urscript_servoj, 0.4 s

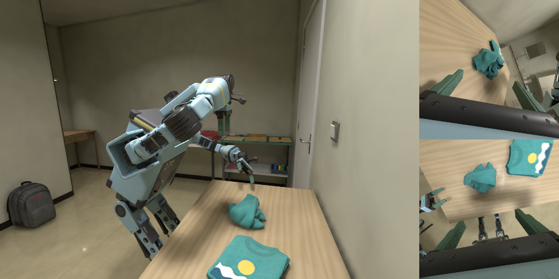R joints 144 22 -72 92 -63 115 -100, 423 -88 1203, 0 0 -100, 0 -100 0, 110. L joints 55 61 -42 105 135 -43 -30, 488 195 885, 24 -94 -25, -57 -35 74, 110. Torso joints 391. Base. Camera 630 -933 1346, -31 93 -20, 95 31 -2
servoj([2.5091, 0.3872, -1.2507, 1.6080, -1.0909, 2.0099, -1.7433]) # right
rq_move(0) # right
servoj([0.9617, 1.0718, -0.7409, 1.8395, 2.3597, -0.7526, -0.5223]) # left
rq_move(0) # left
set_torso([0.391])
set_base([0.000, 0.000, 0.0000])

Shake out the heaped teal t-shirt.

servoj([2.5112, 0.3870, -1.2497, 1.6067, -1.0900, 2.0111, -1.7434]) # right
servoj([1.2542, 0.9022, -0.9746, 1.7647, 2.1701, -0.9375, -0.4678]) # left
set_torso([0.390])
